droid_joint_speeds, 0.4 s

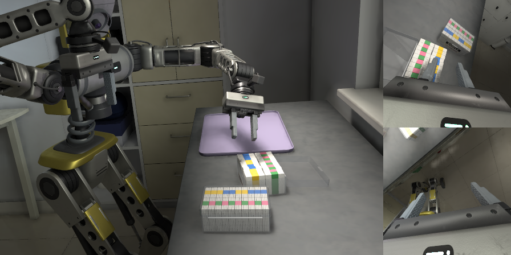R joints -6 113 33 114 -58 102 -144, 316 -342 309, 0 0 -100, 0 -100 0, 110. L joints 87 27 -92 82 -73 42 -7, 550 -32 145, 22 -70 -68, -84 -49 24, 45. Torso joints 366. Base. Camera 846 -971 518, -41 85 -33, 91 41 -8

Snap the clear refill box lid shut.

[0.00, 0.00, 0.00, 0.00, 0.00, 0.00, 0.00, 0.00, -0.05, 0.13, 0.06, -0.11, 0.20, 0.01, 0.37, 0.59, 0.000, 0.000, 0.000, 0.000]
